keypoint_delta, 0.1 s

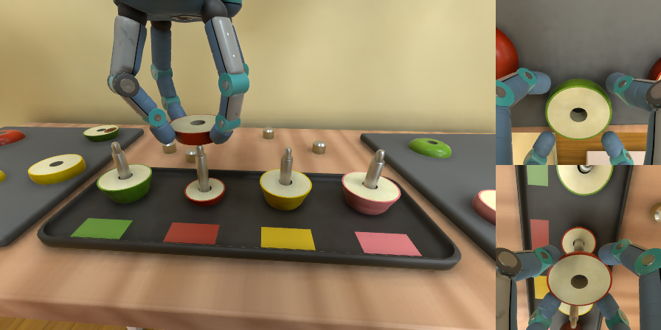R -46 61 185, 0 100 -1, 70 0 71, 47, tips 0 -29 124, 31 0 124, 0 31 123, -30 0 123. L -449 127 259, 1 100 0, 66 0 -75, 63, tips 0 38 123, 38 0 123, 0 -38 124, -38 0 123. Base. Head -2 30. Camera 154, 0 50 87, 100 0 0

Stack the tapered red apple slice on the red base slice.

R499511500510500510489500489t500503499i496501498m500495499r504501499 L501503500494500506505500494t500495500i495500500m500505500r504500500 B500500500 E501500
